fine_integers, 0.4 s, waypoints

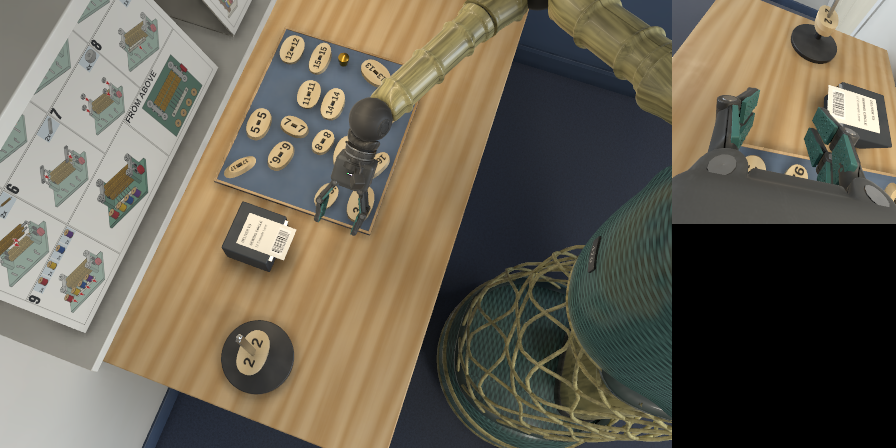R 655 -19 126, 6 71 -71, 100 -7 2, 71. Base. Camera 527 401 1369, 10 -31 -95, -95 -30 0
65500,-1853,12637,-18242,-17202,-7739,7085,0,0,0

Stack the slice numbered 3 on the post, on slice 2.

62709,-10322,7342,-18144,-17255,-7694,7085,26,0,-1
